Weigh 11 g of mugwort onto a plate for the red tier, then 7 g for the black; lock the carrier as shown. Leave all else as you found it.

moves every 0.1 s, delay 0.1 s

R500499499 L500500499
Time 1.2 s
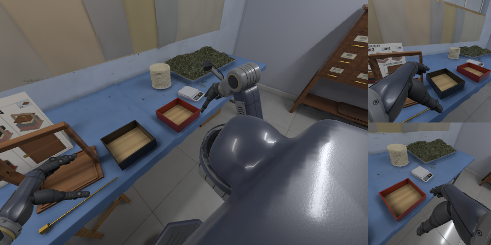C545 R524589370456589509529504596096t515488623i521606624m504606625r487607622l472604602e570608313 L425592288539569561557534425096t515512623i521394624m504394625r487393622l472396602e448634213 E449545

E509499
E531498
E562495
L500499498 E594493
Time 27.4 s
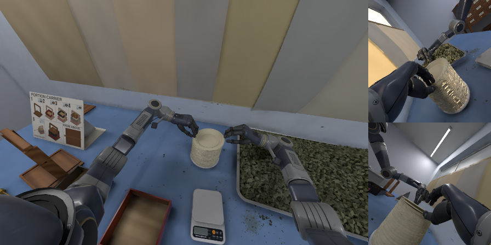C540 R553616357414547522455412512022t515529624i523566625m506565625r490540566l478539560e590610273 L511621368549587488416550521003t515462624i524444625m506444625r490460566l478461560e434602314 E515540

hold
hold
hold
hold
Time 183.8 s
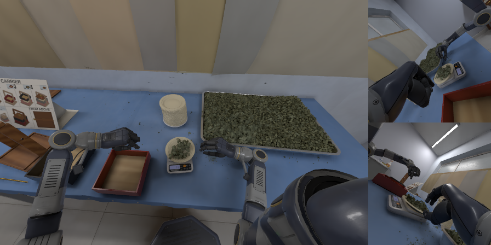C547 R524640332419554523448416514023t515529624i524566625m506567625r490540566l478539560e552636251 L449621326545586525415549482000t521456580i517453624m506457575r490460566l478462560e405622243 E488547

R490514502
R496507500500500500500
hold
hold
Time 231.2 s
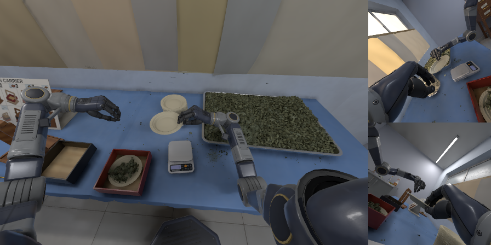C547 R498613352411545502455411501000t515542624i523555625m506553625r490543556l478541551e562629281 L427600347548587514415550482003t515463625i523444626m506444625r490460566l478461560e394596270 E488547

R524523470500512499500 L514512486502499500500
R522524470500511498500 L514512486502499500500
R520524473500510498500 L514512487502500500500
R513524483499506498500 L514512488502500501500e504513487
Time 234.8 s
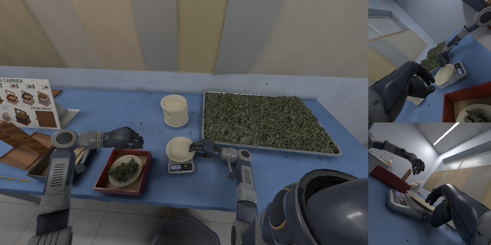C547 R512647336420556523446417515028t515523624i523565625m506565625r490541561l479539557e550636251 L451621327545586525415550483003t515463625i523444626m506444625r490460566l478461560e409624245 E488547

Rr500500502l500500501
Rt500504500r500500502
Rt500502500
R504499498
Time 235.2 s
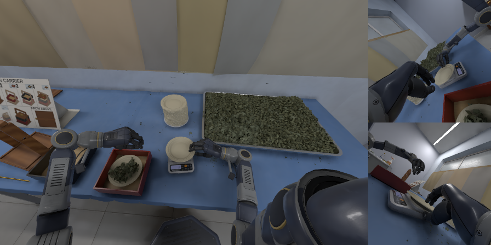C547 R512647336420556523446417515023t515527625i523565625m506565625r490540565l478539559e550636251 L451621327545586526415550483003t515463625i523444626m506444625r490460566l478461560e409624245 E488547

R511500496
R515500495
R516500495
R516498495500500499500
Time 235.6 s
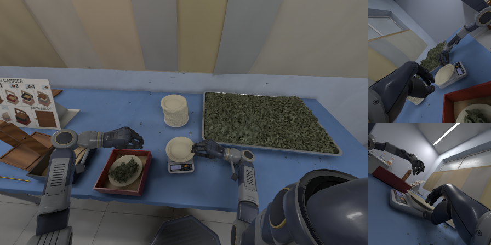C547 R516647335420556523446417515022t515528625i523565625m506565625r490540566l479539559e550636251 L451621327545586526415550483003t515463625i523444626m506444625r490460566l478461560e409624245 E488547

R516494495499500498500
R515481496498500494500
R513464496497500489500
R511453496496500485500
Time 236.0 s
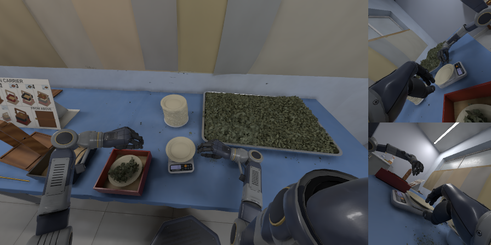C547 R523643333423560522443420516022t515528625i523565625m506565625r490540566l479539559e550636251 L451621327545586525415550483003t515463625i523444626m506444625r490460566l478461560e409624245 E488547

R511450496495499484500
R508461497496500488500
R503482498
hold
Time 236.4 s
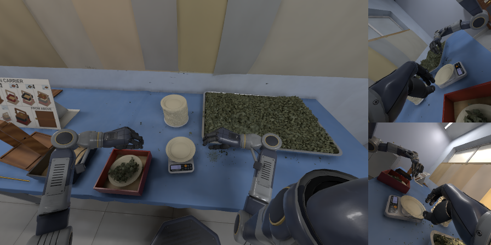C547 R528624332438576518427436521022t515528625i523565625m506565625r490540566l479539559e555635257 L451621327545586526415550483003t515463625i523444626m506444625r490460566l478461560e409624245 E488547

hold
hold
R501500499t500499500i500502501
Rt500490502i500512503m500507502r500499505l501500501
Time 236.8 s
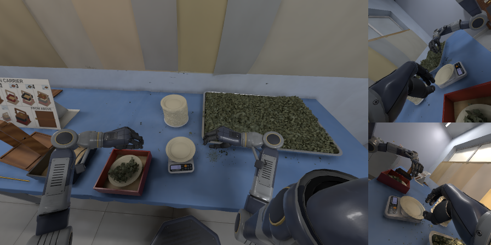C547 R528624331438577518426436521022t515528625i523565625m506565625r490540566l479539559e555635258 L451621327545586526415550483003t515463625i523444626m506444625r490460566l478461560e409624245 E488547

Rt500476502i500526502m499518503r499502526l501498515
Rt500468500i498531499m498532501r497527550l499509538
Rt500470496i498527496m498527499r496561548l494541546
Rt500481496m498523497r499558527l491562528
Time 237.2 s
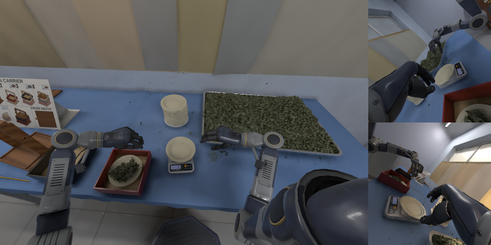C547 R528624331438577518427436521066t515506627i523590628m506584628r489543596l480537578e555635258 L451621327545586526415550483003t515463625i523444626m506444625r490460566l478461560e409624245 E488547

Ri499507498m499512498r500539504l495550506
Rr501516498l499527493
Rl500511495
hold
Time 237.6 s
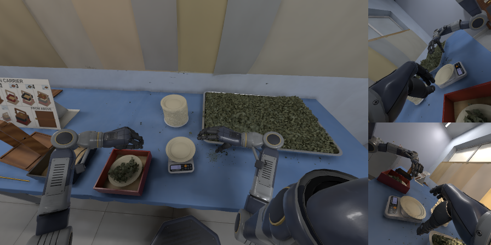C547 R528624331438577518427436521096t515488623i521606624m504606626r488604622l472599605e555635258 L451621327545586526415550483003t515463625i523444626m506444625r490460566l478461560e409624245 E488547

hold
hold
R513496517498503494500t500505502i500496502r500496500l500498501e519496517
R527493536496506489500t500504501m500495499l500498501
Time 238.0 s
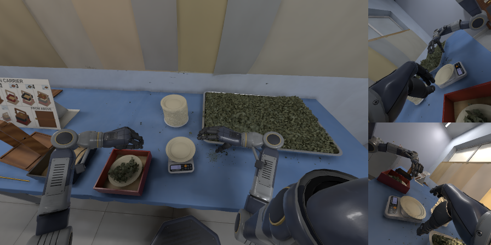C547 R528624331438577518427436521096t515488623i521606624m504606626r488606622l472603603e555635258 L451621327545586526415550483003t515463625i523444626m506444625r490460566l478461560e409624245 E488547

R533493542495507488500m500495500
R531493542495507488500
R530492541496508488500
R530492541496508488500
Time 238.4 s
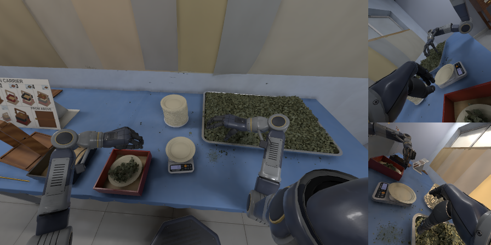C547 R541621349454587516419451533095t515491624i521600626m504602625r488602622l472599605e569630274 L451621327545586525415550483003t515463625i523444626m506444625r490460566l478461560e409624245 E488547

R531492541496507487500
R530493542496507487500
R530493542496508487500
R530493541496508487500
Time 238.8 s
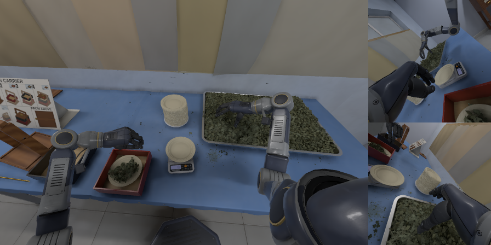C547 R556619368474595514416470545094t515492624i521600626m504602625r488602622l472599605e579619290 L451621327545586526415550483003t515463625i523444626m506444625r490460566l478461560e409624245 E488547

R530493541496507488500
R530494541496507488500
R527498538496507487500
R523505532497507488500
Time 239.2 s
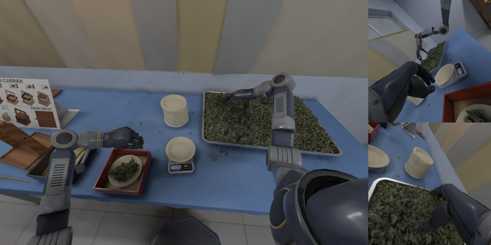C547 R570616387493599508418490556094t515492624i521600626m504602625r488602622l472599605e585602304 L451621327545586526415550483003t515463625i523444626m506444625r490460566l478461560e409624245 E488547

R514519521499504493500
R506531509
R502538502
R500538500
